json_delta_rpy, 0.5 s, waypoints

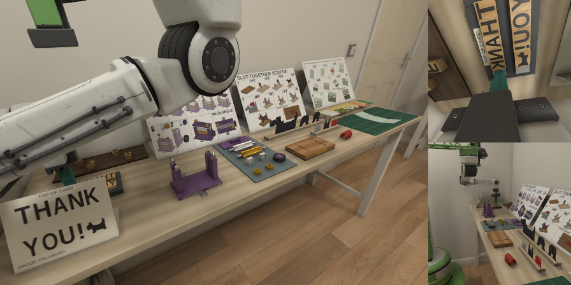R 659 311 39, 0 0 -100, -100 7 0, 0. Base. Camera 9 172 414, 76 -46 -46, -54 -84 -4

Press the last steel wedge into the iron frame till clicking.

{"arm": {"position": {"x": 0.2, "y": 0.1, "z": 5.7}, "rotation": {"roll": 0.1, "pitch": 0.2, "yaw": 0.0}}, "base": {"forward": -0.1, "left": 0.0, "turn_left": 0.0}}
